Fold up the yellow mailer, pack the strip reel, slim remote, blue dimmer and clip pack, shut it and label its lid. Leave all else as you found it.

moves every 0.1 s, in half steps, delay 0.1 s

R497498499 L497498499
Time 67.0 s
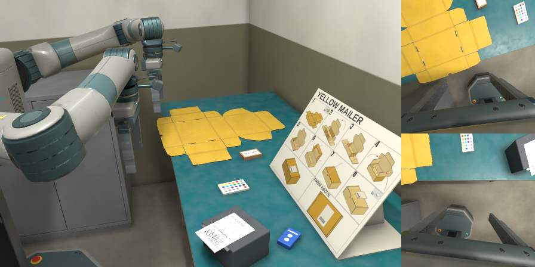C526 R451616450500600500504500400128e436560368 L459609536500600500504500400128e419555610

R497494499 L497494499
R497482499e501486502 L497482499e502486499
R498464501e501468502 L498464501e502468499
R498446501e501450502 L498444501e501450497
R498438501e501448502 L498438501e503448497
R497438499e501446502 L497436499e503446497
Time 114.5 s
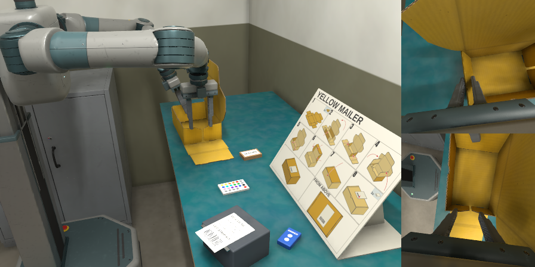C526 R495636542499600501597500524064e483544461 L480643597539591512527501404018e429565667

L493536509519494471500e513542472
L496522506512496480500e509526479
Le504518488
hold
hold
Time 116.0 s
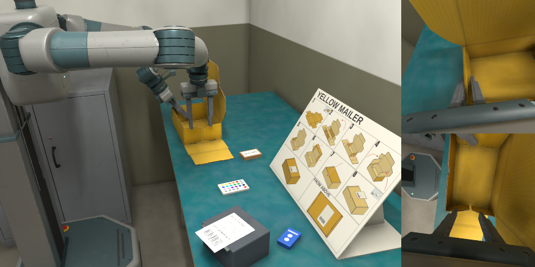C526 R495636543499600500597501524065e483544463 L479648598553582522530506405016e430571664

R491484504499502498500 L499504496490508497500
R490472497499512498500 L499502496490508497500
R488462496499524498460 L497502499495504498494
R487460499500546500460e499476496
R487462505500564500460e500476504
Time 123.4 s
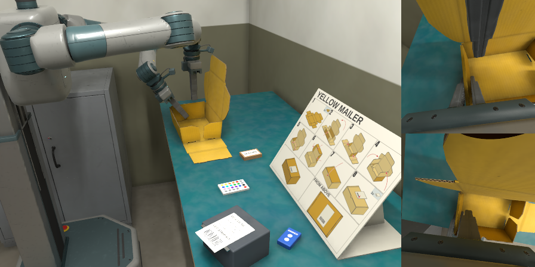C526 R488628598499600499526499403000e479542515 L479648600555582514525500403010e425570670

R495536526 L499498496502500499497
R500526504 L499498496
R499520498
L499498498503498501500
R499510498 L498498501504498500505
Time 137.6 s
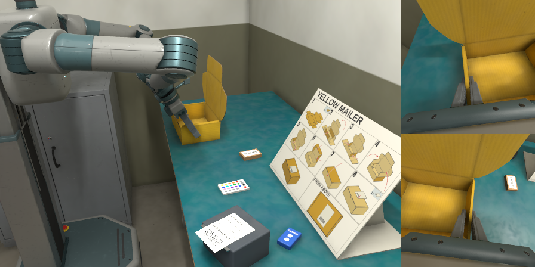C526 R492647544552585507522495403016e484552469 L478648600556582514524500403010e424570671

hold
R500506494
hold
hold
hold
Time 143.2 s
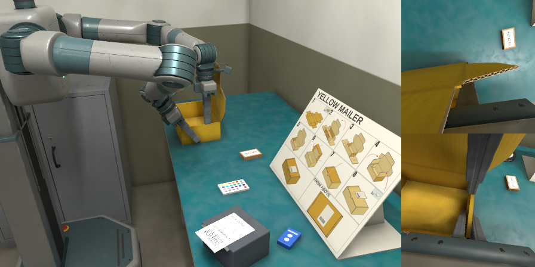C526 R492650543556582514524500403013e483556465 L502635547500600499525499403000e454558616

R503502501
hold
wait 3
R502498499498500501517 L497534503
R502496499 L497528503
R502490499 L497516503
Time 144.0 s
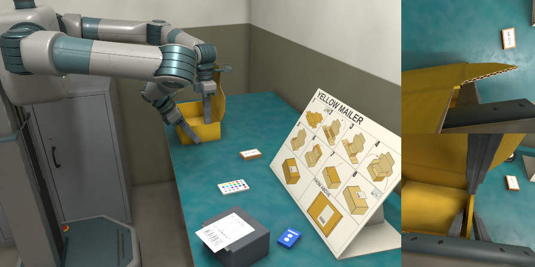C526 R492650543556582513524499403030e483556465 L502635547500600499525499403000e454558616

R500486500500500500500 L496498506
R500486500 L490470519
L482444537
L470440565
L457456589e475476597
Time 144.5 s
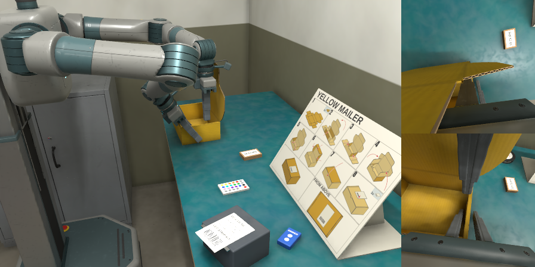C526 R493649543555582514524499403030e483554464 L501628551500600500525500403000e453555622

L451480607e467486609
L453490606e462490607
L465494576
L479496540
hold
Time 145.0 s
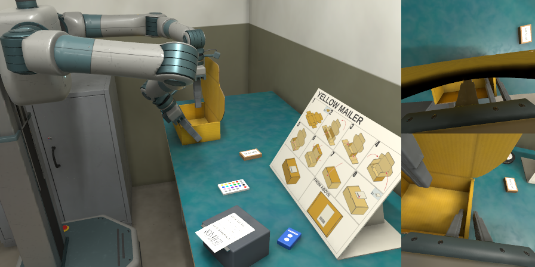C526 R493648544556582513524499403030e483554464 L493625569501600500525499403000e447552641

hold
hold
hold
hold
hold
R496498500
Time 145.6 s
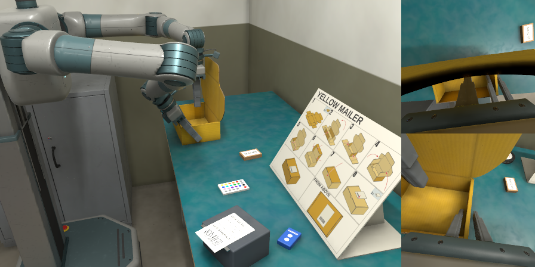C526 R493648543556582513524499403030e483554464 L493625569500600500525500403000e447552641

hold
hold
hold
R496458501 L468496534
R496416500e502440489 L440494566
R491380499e501414487 L416490594e465504569
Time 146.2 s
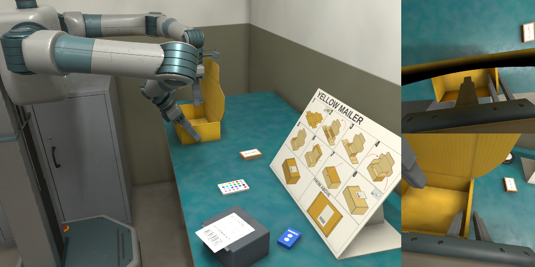C526 R492643543556582514525500403030e483551464 L489625573500600500525500403000e445552646

R480380497e498414488 L409488602e435496609
R454416492e499446498 L407488604498502501500e429488609
R436462484e501484508 L407490604e418490611
R441494486e502508512 L407492603
Re502510510 L409490602
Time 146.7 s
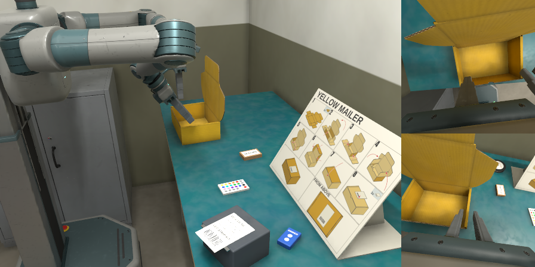C526 R484628542556582514525500403030e483541463 L471623595501600499524499403000e430550669

L409490602
L409490602
R497498499 L408490600
L413490596
L436492568
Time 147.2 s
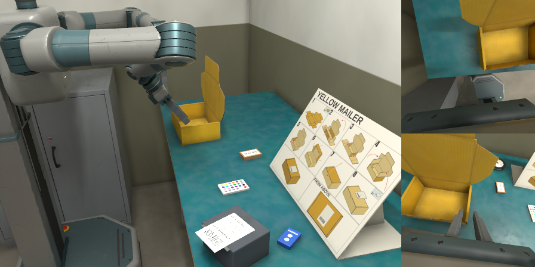C526 R482628541556582513525499403030e483541464 L453622616501600499524499403000e408549688

hold
hold
hold
hold
L497498499
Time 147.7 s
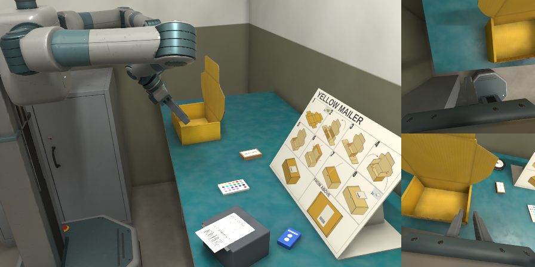C526 R483628541556582513524499403030e483541464 L449621620500600499524499403000e402549692

hold
hold
R499498496
hold
hold
hold
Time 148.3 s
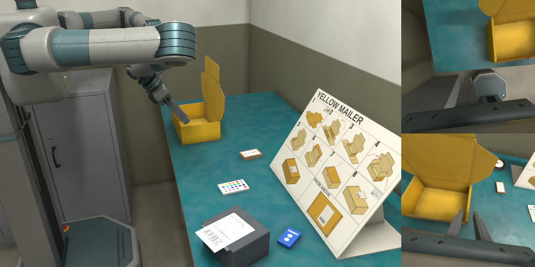C526 R482628541556582513525499403030e483541463 L448621620500600500524500403000e402549692

hold
B503500500
B513500501
R499500498 L499498498 B526501501
B537501502
B542502502
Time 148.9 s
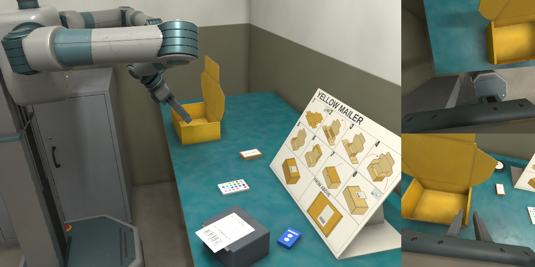C526 R488628543556582514525499403030e492541466 L454621622500600500524500403000e410549694

B542501502
B534501501
B521501501
hold
hold
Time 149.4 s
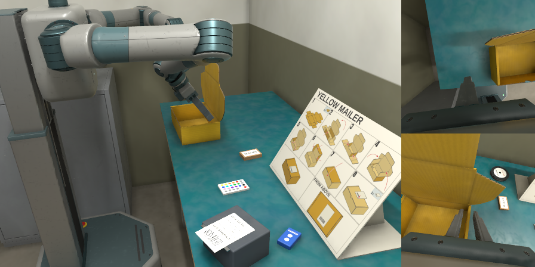C526 R505629548555582514525499403030e506541471 L471621628499600499525500403000e423549698

hold
hold
hold
hold
hold
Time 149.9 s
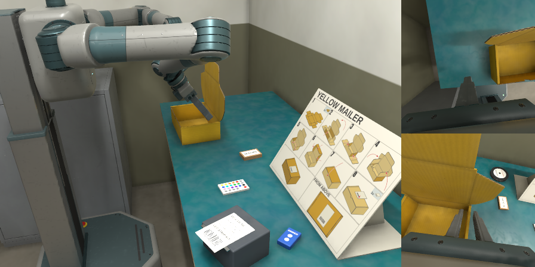C526 R505628548555582514525499403030e506541471 L470621627500600499525500403000e423549698

hold
hold
hold
hold
R506496455488482502500
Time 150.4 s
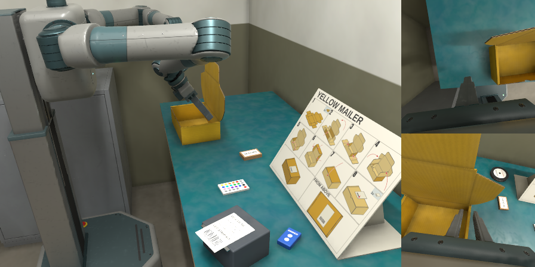C526 R504628548556582514525499403030e506541471 L470621627500600500525500403000e423549698

R510492410475462508500e472446393
R515490372465448509500e455428350
R514490359464442512500e437448336
R514490359464442512500e425472334
R521490365462442513500e420488342
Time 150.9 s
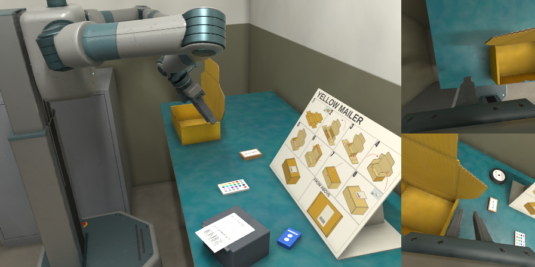C526 R507627529547587513552484416030e496532443 L470621627500600499525500403000e423549698

R542492381461442511500e427498372
R568492405461442511500e447490420
R596494448461442511500e485488478
R618496489461440511540e521484539
R628498519461440511540e546480579
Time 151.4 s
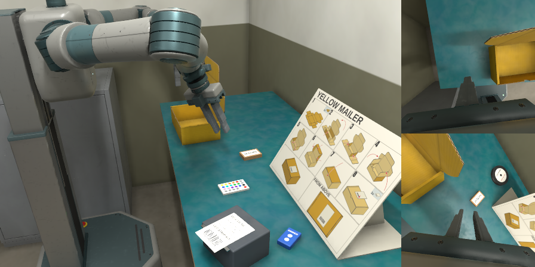C526 R519626508536593506582471451030e487530428 L470621627500600500525500403000e423549698

R632498531461440509540e556482601
R633494532461442509540e557480613
R633494532461442509540e555488620
R633496532462440508527e552496628
R633498532462440508500e548510629
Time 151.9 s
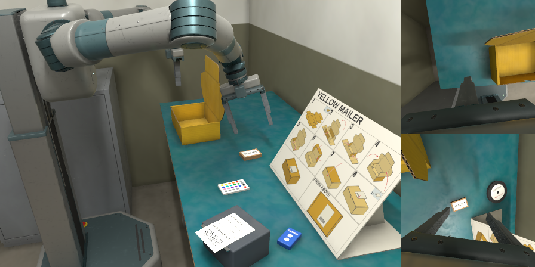C526 R547626514528596493596472497125e498526450 L470621627500600500525500403000e423549698

R633500532462440508500e542522632
R632504531462440508500e540532641
R627522530462440508500
R620542529462440506500
R611564526462442506500
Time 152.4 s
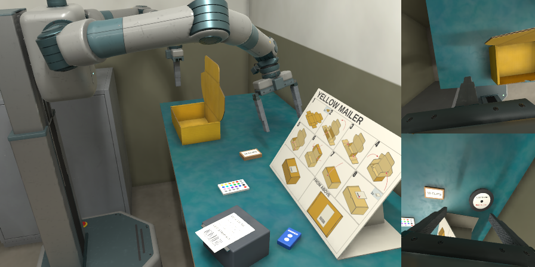C526 R575628520526594479589485544128e506533478 L470621627500600500525500403000e423549698

R599576524464444506500
R569560516472460504500
R535534508483476500500
hold
hold
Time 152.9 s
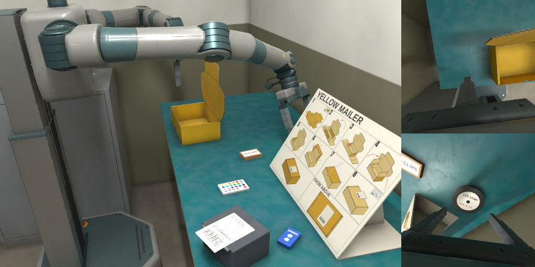C526 R591639525529590469572501569128e507548497 L470621628500600500525500403000e423549698

hold
hold
hold
hold
R497498497
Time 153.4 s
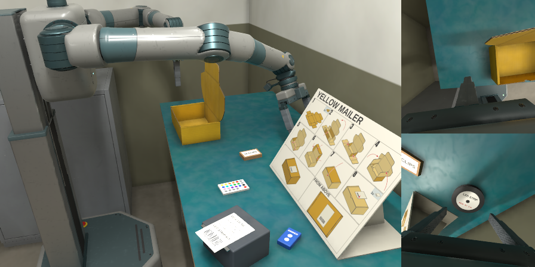C526 R591640525530590469571500570128e507548497 L470621627500600499525500403000e423549698

R497498497
hold
hold
R489526498
R480550499e497544499
R480562497e496552501
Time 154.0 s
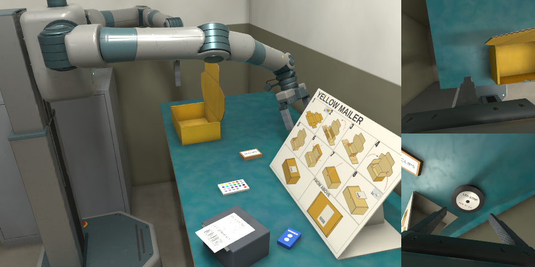C526 R591641524531590469571500570128e507550496 L470621627500600499525500403000e423549698

R488556496
R495538498
R496528500
hold
hold
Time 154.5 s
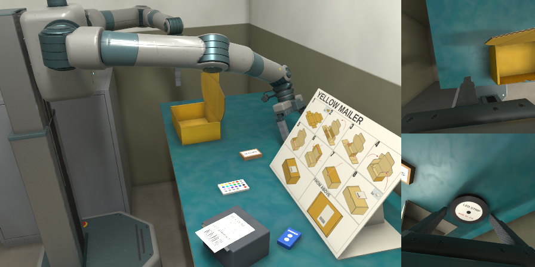C526 R589651524530590469571500570128e506556497 L470621627500600500525500403000e423549698

hold
R497498497502500499474
hold
hold
hold
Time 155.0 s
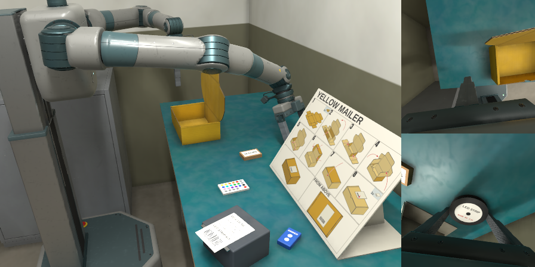C526 R589652524531590469571500570113e506556496 L470621627500600499525500403000e423549698

R497494499
R497480499
R497458499
R499426496
R497406497
R497420497e503454497 Le504504499
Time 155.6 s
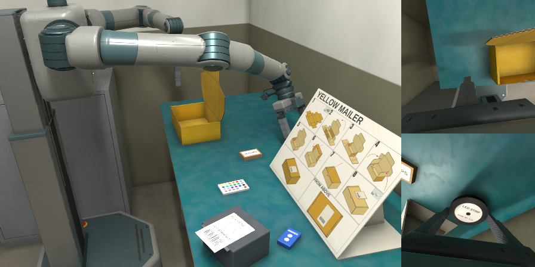C526 R589645524531590469571499570113e507550493 L470621627500600499525500403000e423549698

hold
R497484499
hold
hold
hold
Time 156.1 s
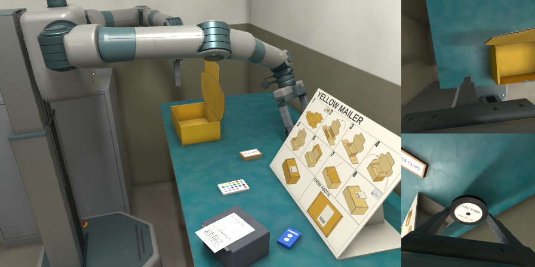C526 R589637524530590469571500570113e507546493 L470621627500600500525500403000e423549698

hold
hold
R497496497
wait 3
R487458494500492500500
R470424488500484500500
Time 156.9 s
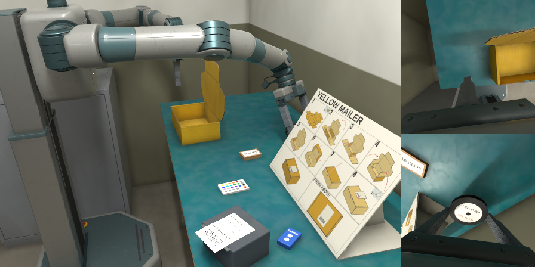C526 R589637524531590469571500570113e507545492 L470621627500600500525500403000e423549698

R439418474500478500500
R404446462500476500500e487424389
R381476452501474502500e482442382
R369492450499474503500e475450385
R365498449500474504500e471462391
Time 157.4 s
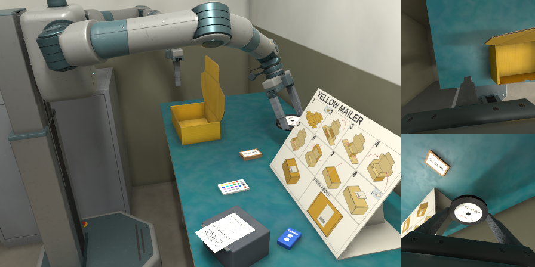C526 R574625519537589475559499581113e504529468 L470621627500600499525499403000e423549698

R363502450499474503500e470484394
R363500450499474503500e466508384
R363500450499474503500e464514392
R365500449501474502500e460512397
R365500449501474502500e458502407
